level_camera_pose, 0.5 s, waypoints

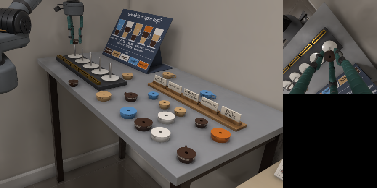R -343 333 1465, 0 100 0, -58 -1 81, 40. Base. Camera 444, 2 39 92, 100 -5 0
R414583616500600500442499581040 B500500500

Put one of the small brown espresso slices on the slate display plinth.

R414595616500600501442499581001
